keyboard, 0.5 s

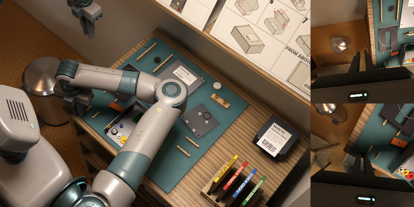R -247 1305 725, -1 100 0, 95 1 -32, 11. L -212 1145 976, 0 100 0, 75 0 -66, 17. Base. Camera 1331, 3 86 51, 100 -3 0

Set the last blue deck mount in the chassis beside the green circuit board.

R> d33 r53 w2 q2 x11
